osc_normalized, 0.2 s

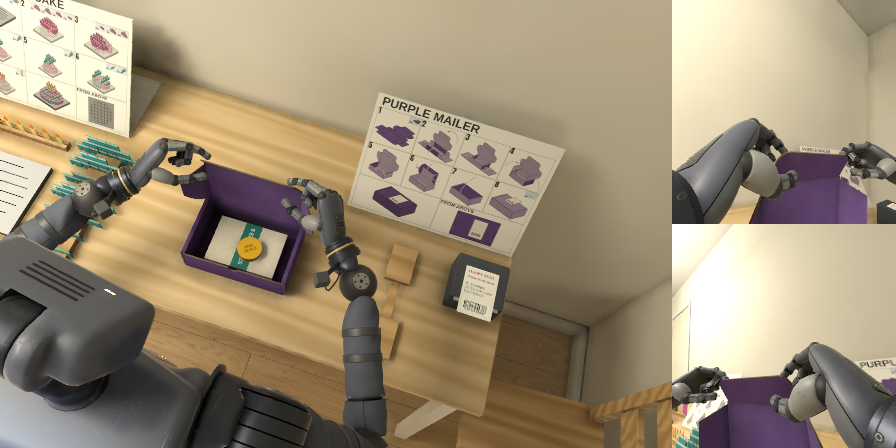R 523 -99 265, 30 92 -27, 70 -2 71, 14, tips 15 26 124, 15 67 126, 7 43 74, -10 41 66, -21 39 59. L 519 85 265, 34 -90 -27, -70 -5 -71, 14, tips 15 -27 124, 15 -68 125, 6 -43 74, -10 -40 66, -21 -39 60. Base. Camera -7 -277 1265, 44 6 -89, 31 -95 9

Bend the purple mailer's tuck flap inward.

[0.046, -0.001, 0.005, 0.011, 0.050, 0.001, 0.87, 0.001, 0.000, 0.000, 0.000, -0.013, 0.000, 0.000, 0.000, 0.000, 0.000, 0.000, 0.000, 0.000, 0.000, 0.000, 0.032, 0.001, 0.003, -0.018, 0.056, 0.023, 0.85, 0.000, 0.000, 0.000, 0.000, 0.004, 0.001, 0.000, 0.000, 0.000, 0.000, 0.000, 0.000, 0.000, 0.000, 0.000, 0.000, 0.000, 0.000]
